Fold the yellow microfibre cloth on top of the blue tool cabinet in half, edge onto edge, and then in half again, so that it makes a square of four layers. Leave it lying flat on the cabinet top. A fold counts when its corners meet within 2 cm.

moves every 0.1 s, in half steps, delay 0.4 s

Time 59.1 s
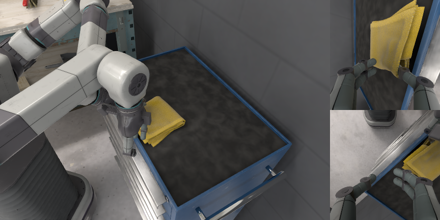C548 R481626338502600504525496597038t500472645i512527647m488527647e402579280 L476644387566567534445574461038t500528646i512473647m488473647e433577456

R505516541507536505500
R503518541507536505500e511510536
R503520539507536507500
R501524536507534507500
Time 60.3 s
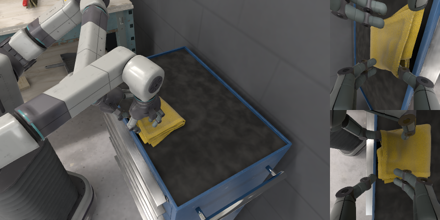C548 R485640364497598517582493557038t500472645i512527647m488527647e408587297 L476644387566567534445574461038t500528646i512473647m488473647e433577456

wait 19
R496500499
R498514500 L499498496
R498528498e507516505 L501498494
R498532498e506514503 L501498494
R496526497e504512501 L501496496
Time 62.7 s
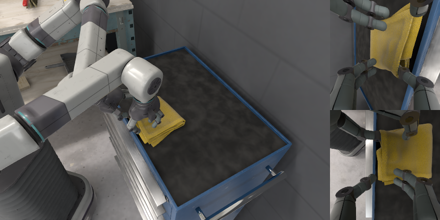C548 R485641364497598517582493556038t500472645i512527647m488527647e408587297 L476644387566567534445574461038t500528646i512473647m488473647e433577456

R496518499 L500496498
R496510499500500498500t500503500i500497500m500498500
R496508499503500494500t500503499m500497499
R500500500507500491500t500507498i500494498m500493498
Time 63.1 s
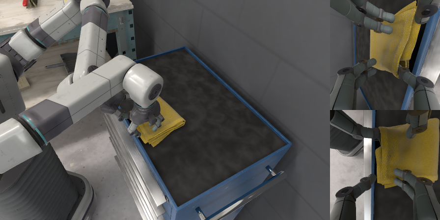C548 R485647364497598517582493556038t500472645i512527647m488527647e409589296 L477644386566567534445574461038t500528646i512473647m488473647e434577456

R500498500507500491500t500504500i500496500m500496500
R500498502505500493500t500504499i500496499m500497499
R502496502t500510497i500492498m500493498
R502496502503500496500t500516494i500487496m500488496
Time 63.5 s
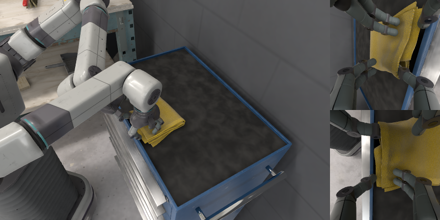C548 R485650364499598518582491556034t500474645i512525647m488526647e409589294 L477644386566567534445574461038t500528646i512473647m488473647e434576455

R502498502504500497500t500513496
R500498500505500495500t500509497i500492498m500491498
R498496500t500505499i500494499m500494499
Rt500505499m500494499
